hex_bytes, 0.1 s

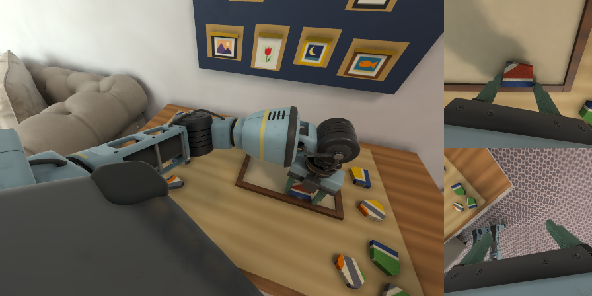R 489 145 -209, 0 100 0, 73 0 -68, 110. L 229 439 248, 1 100 0, 84 -1 -55, 66. Base. Head 43 46. Camera 478, 0 71 70, 100 0 0

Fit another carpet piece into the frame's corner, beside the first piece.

80080080080080080000080A7CA7948027FE7E2677800800800800800
